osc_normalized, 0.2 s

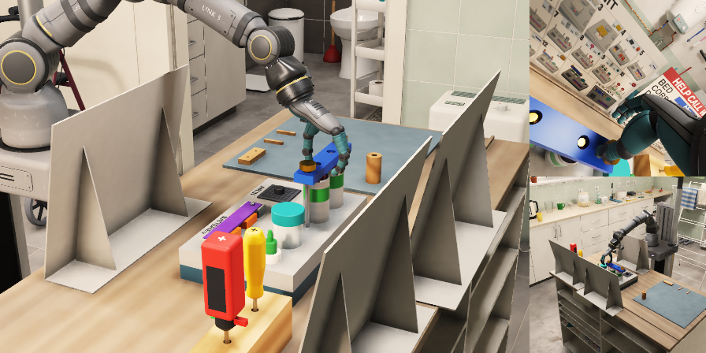R 655 37 181, 0 0 -100, 97 -25 0, 48, tips 14 6 105, 20 67 106, 5 66 106. Base. Camera 1129 -1123 689, -42 82 -39, 89 45 -1

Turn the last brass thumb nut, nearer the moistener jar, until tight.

[0.034, -0.042, 0.004, 0.000, 0.000, 0.000, 0.05, -0.001, 0.015, -0.002, 0.000, 0.000, 0.000, 0.000, 0.000, 0.000, 0.000, 0.000, 0.000]
